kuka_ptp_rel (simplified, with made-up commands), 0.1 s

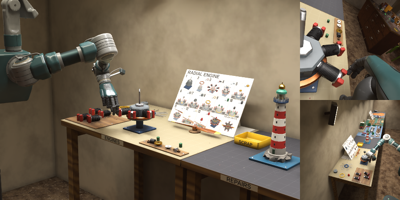R joints 109 18 -121 100 -83 100 -3, 493 -95 905, 9 -2 -100, -19 -98 1, 46, tips 15 16 124, 23 77 125, 6 77 125, -10 40 66, -22 39 59. Torso joints 639. Base. Camera -400 -2009 1433, 48 85 -22, 87 -50 0

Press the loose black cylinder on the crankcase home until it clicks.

PTP_REL {A1 0.27, A2 -1.02, A3 -0.52, A4 -0.95, A5 0.06, A6 -0.55, A7 0.00}
GRIP(46.5)
